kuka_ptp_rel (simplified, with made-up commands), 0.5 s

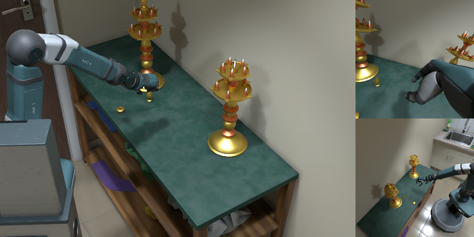R joints 47 4 130 -2 35, 428 -344 191, 43 5 -90, 27 -96 8, 18, tips 16 24 124, 16 69 125, 7 44 74. Torso joints 485. Base. Camera -988 -404 1253, 76 -3 -65, -4 -100 0

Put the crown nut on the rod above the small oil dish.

PTP_REL {A1 -11.15, A2 11.04, A3 -2.42, A4 -3.19, A5 -10.03}
GRIP(17.3)
